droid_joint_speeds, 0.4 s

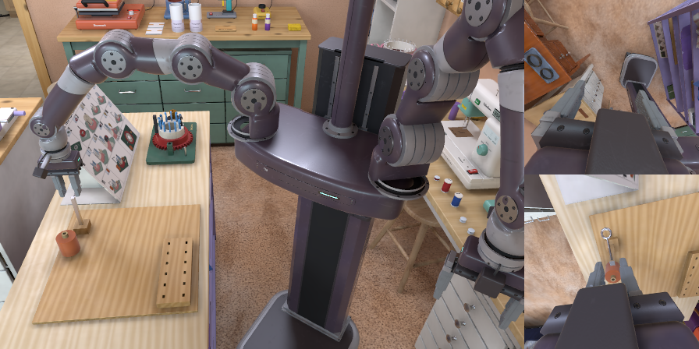R joints 56 61 13 63 0 42 86, 348 -612 981, 0 -1 -100, -61 79 -1, 30. L joints 43 11 9 128 0 32 -43, 273 388 1154, 0 0 -100, 0 -100 0, 94. Torso joints 873. Base. Camera 811 289 1738, -68 -40 -62, -53 85 3

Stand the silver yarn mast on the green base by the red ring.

[-0.01, 0.17, 0.01, -0.11, 0.00, -0.07, -0.01, 0.68, 0.00, 0.00, 0.00, 0.00, 0.00, 0.00, 0.00, 0.00, 0.000, 0.000, 0.000, 0.000]
